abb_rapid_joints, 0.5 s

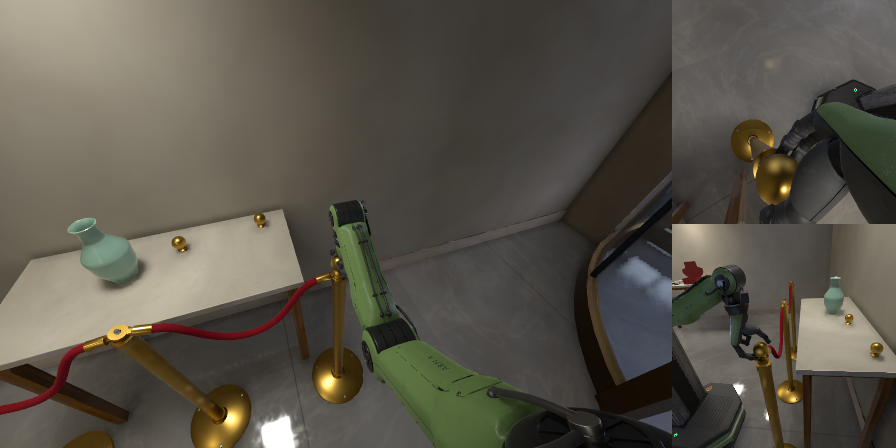R joints 35 1 81 -114 149, 600 -174 947, 55 29 -78, -67 -41 -62, 52, tips 15 12 125, 24 79 126, 6 78 126, -10 42 56. Torso joints 785. Base. Camera 130 -23 1547, 71 -21 -67, -28 -96 0
MoveAbsJ [34.9,0.9,81.0,-114.1,149.2], vmax, fine, tool0;
g_MoveTo 52.0;
Set_thumb [15.1,11.7,124.6];
Set_index [24.4,78.9,125.7];
Set_middle [6.1,78.4,125.8];
Set_ring [-9.8,41.8,55.8];
Set_torso [784.6];
Set_base [0.0,0.0,0.0];

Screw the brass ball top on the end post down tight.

MoveAbsJ [41.7,3.8,68.9,-110.9,82.2], vmax, fine, tool0;
g_MoveTo 58.7;
Set_thumb [15.0,8.9,124.6];
Set_index [23.8,84.0,125.1];
Set_middle [6.0,84.3,125.3];
Set_ring [-9.7,40.3,64.4];
